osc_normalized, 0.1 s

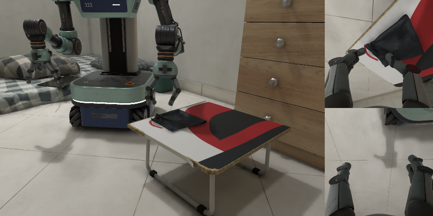R 328 -238 297, 0 0 -100, 0 100 0, 126, tips 0 -75 146, 12 74 147, -12 74 147. L 505 337 281, 18 -1 -98, -5 100 -1, 53, tips 0 24 146, 12 -37 147, -12 -55 148. Camera 1352 424 559, -94 -10 -34, -11 99 0

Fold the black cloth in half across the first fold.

[0.000, 0.000, 0.000, 0.000, 0.000, 0.000, -1.00, 0.000, 0.000, 0.000, 0.000, 0.000, 0.000, 0.000, 0.000, 0.000, -0.008, -0.021, 0.092, 0.047, -0.037, 0.034, -0.47, 0.000, 0.038, 0.000, 0.000, -0.031, 0.001, 0.000, -0.030, 0.000]
